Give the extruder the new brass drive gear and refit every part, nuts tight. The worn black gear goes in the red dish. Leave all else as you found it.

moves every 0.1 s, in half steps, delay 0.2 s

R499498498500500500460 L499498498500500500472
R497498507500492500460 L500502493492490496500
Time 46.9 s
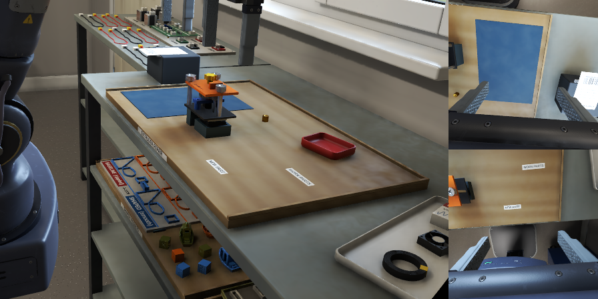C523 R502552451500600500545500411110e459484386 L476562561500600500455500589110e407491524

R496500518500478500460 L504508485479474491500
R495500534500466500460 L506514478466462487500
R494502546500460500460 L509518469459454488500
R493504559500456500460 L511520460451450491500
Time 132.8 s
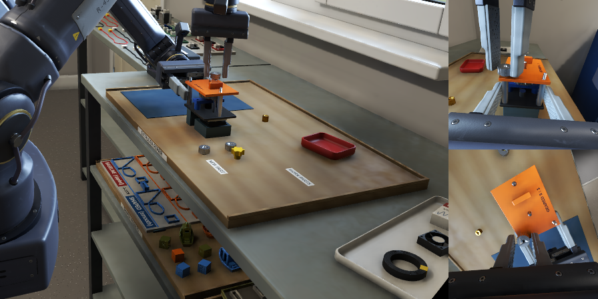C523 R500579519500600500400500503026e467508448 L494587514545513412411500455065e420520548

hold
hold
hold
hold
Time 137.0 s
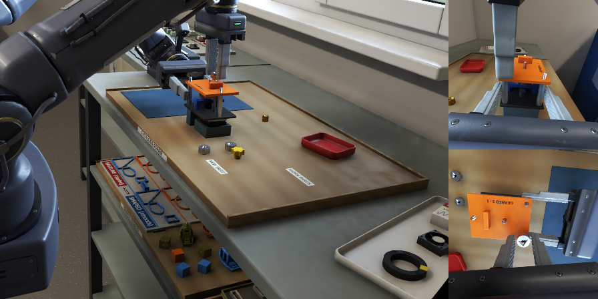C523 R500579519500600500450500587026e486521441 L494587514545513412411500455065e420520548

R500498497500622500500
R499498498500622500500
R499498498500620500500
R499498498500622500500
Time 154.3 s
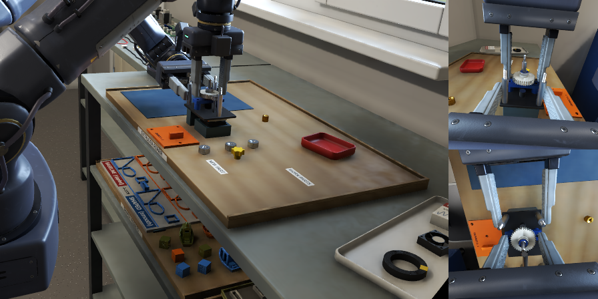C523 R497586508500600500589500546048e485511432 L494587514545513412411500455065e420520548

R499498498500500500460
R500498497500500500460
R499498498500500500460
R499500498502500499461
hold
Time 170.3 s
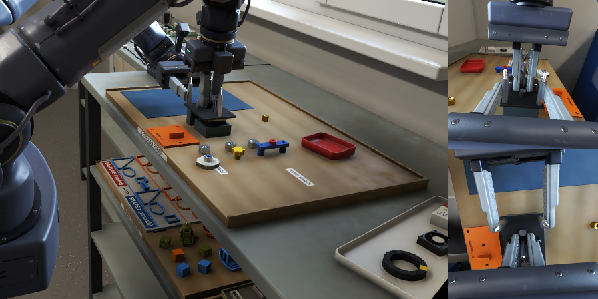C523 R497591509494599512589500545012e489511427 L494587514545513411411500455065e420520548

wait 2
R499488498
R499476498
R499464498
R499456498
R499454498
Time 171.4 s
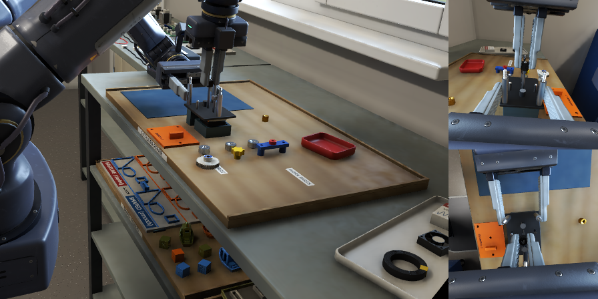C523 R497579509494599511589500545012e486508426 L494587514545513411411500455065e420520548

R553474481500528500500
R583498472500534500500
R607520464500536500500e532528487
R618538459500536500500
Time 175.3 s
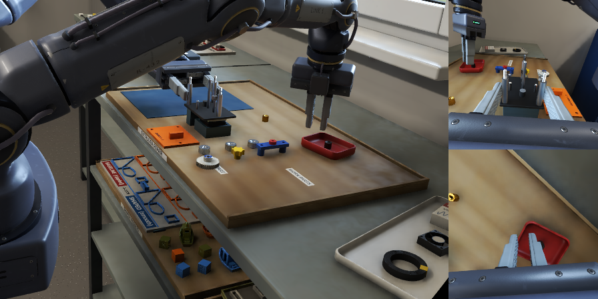C523 R549594500505599514595500469018e498528429 L494587514545513411411500455065e420520548

R425502594506500498500e471518556
R441502572506500498500
R459502549506500498500
R480498524
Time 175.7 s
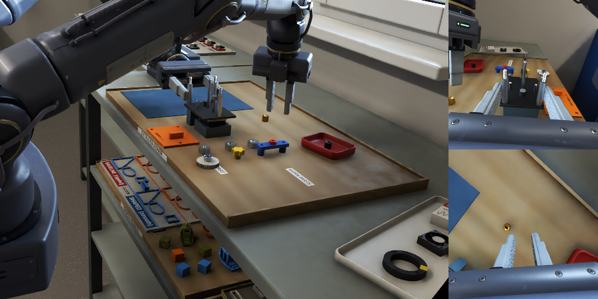C523 R532595522506598519595500469026e490529443 L494587514545513411411500455065e420520548

R492500506
hold
hold
R498512497
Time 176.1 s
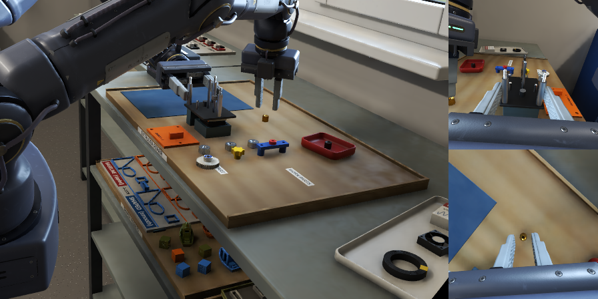C523 R529595526507598520595500469026e489530444 L494587514545513411411500455065e420520548

R498524497
R498528497
R499522498
R498514497
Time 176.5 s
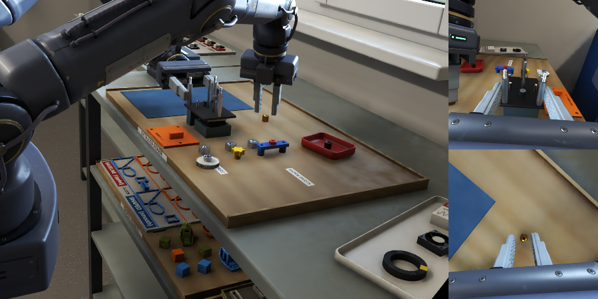C523 R529599526507598520595500469026e489531444 L494587514545513411411500455065e420520548

R500506497
R500500497
hold
R498498497500500500474
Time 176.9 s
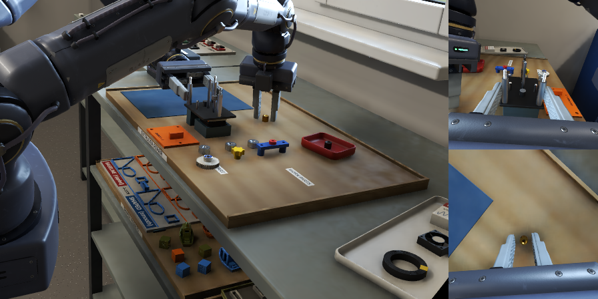C523 R529602526507598520595500469026e490531444 L494587514545513411411500455065e420520548

hold
hold
hold
hold
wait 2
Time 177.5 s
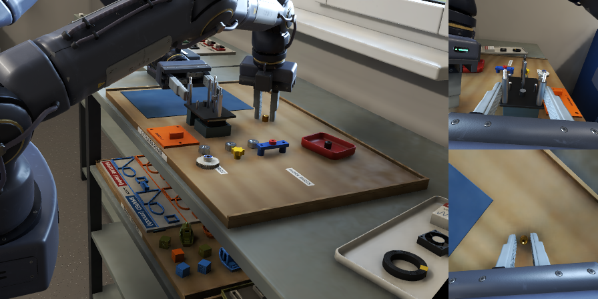C523 R529602526507598520595500469015e490531444 L494587514545513411411500455065e420520548

hold
R498474497500482500500
R492446496500464500500
R480416490501458502500
R463400480500458500500
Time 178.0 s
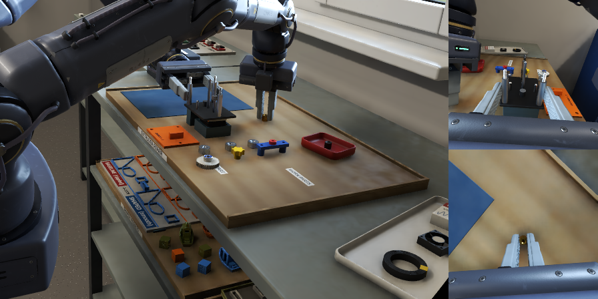C523 R528600526506598520596500474012e490531444 L494587514545513411411500455065e420520548

R438400466500458500500
R416418452500458500500
R402446443500458500500
R396470442500458500500e496444426
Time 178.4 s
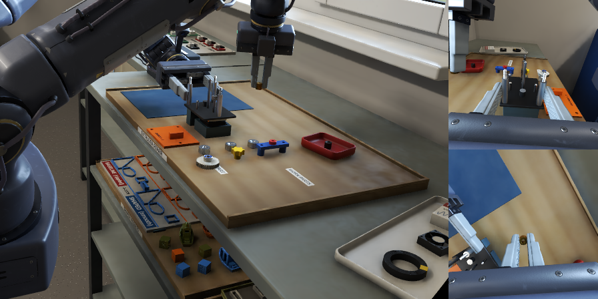C523 R521581522499598522600500505012e488520438 L494587514544513411411500455065e420520548

R416492452500458503500e501470447
R440500465500460503500e504486468
R466504480498476501500
hold
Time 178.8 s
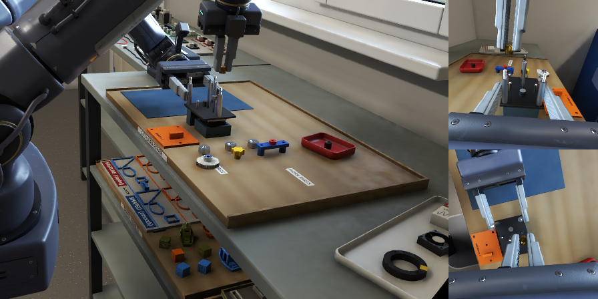C523 R500573510492598520592500539012e487507421 L494587514544513411411500455065e420520548

R496500498500498500500
hold
hold
R500506497
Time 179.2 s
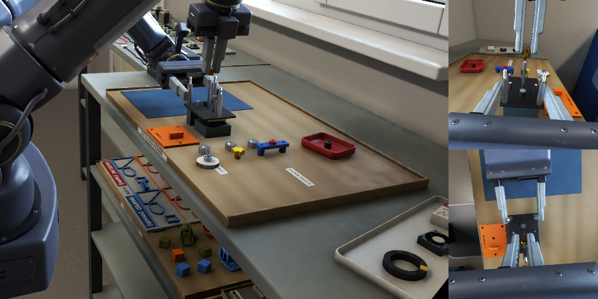C523 R497574509490598519589500546012e487506421 L494587514544513411411500455065e420520548

R500512497
R500512497
R499510498
R499510498
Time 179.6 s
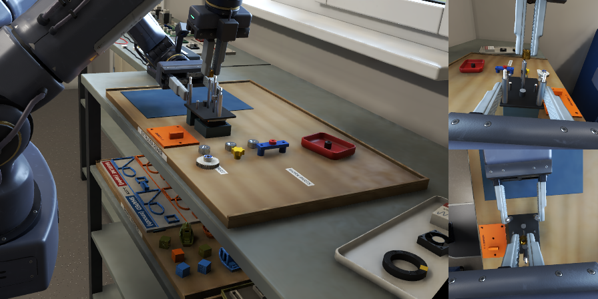C523 R497575509490598519589500546012e487507421 L494587514544513411411500455065e420520548

R499510498
R500514497
R500522497
R499530498
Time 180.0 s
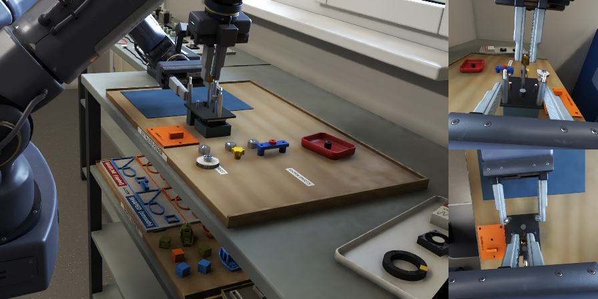C523 R497577509490598519589500546012e488507421 L494587514544513411411500455065e420520548

R499538498
R499538498
R500536497
R500526497
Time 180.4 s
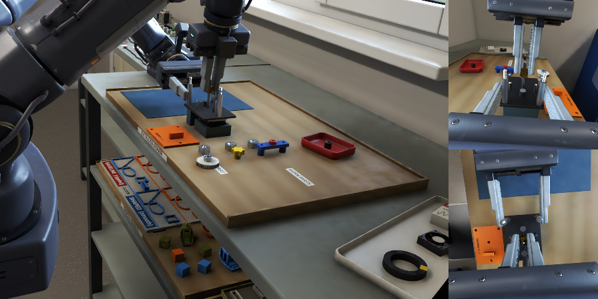C523 R497584509490598519589500546012e489509422 L494587514544513411411500455065e420520548

R499518498
R499510498
R499506498
R499502498
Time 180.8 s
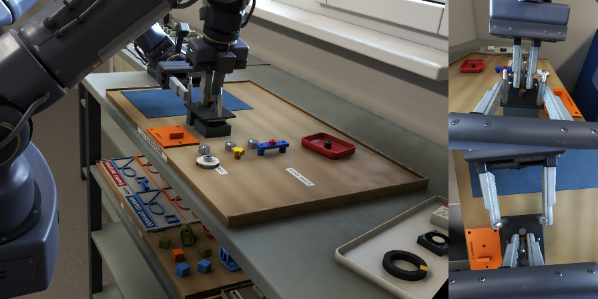C523 R497590509490598519589500546012e490511423 L494587514545513411411500455065e420520548

hold
hold
R499502498500500500510
R499502498500500500506
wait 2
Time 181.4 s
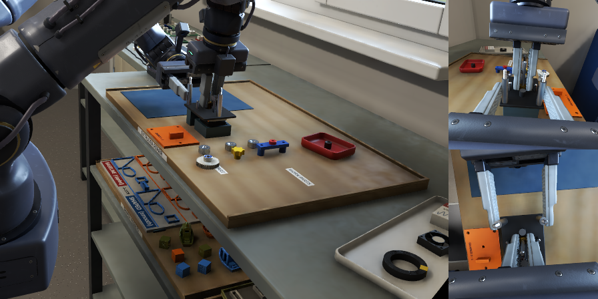C523 R497591509490598519589500546020e490511423 L494587514545513411411500455065e420520548

R499492498
R499480498
R499466498
R498452497
